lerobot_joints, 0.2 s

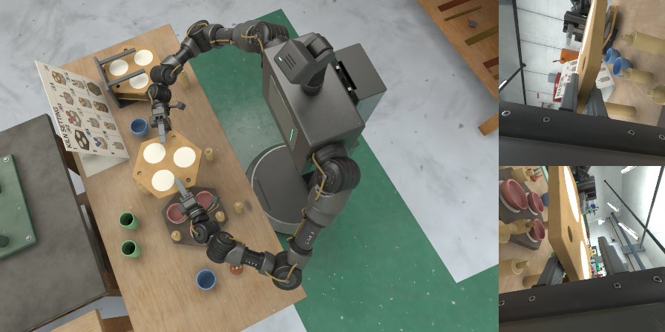R joints 36 47 -45 100 -30 31 141, 534 -140 207, 19 98 -1, 0 1 100, 48. L joints 38 33 -45 100 -35 16 139, 535 24 203, 17 -98 -4, -1 4 -100, 12. Torso joints 751. Base. Camera 420 487 1495, -11 -31 -94, -93 37 -2
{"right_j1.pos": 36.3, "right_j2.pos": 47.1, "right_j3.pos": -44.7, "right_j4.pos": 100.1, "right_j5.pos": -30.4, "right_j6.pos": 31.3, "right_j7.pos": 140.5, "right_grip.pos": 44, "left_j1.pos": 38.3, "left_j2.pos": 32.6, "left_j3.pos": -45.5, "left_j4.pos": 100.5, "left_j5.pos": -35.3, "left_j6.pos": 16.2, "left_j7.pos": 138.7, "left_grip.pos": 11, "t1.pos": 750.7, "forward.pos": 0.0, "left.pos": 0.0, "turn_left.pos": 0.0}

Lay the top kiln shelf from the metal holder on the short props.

{"right_j1.pos": 34.8, "right_j2.pos": 50.1, "right_j3.pos": -43.4, "right_j4.pos": 100.1, "right_j5.pos": -30.3, "right_j6.pos": 34.3, "right_j7.pos": 140.4, "right_grip.pos": 44, "left_j1.pos": 37.4, "left_j2.pos": 32.3, "left_j3.pos": -45.0, "left_j4.pos": 100.4, "left_j5.pos": -34.2, "left_j6.pos": 17.5, "left_j7.pos": 138.1, "left_grip.pos": 0, "t1.pos": 751.1, "forward.pos": 0.0, "left.pos": 0.0, "turn_left.pos": 0.0}
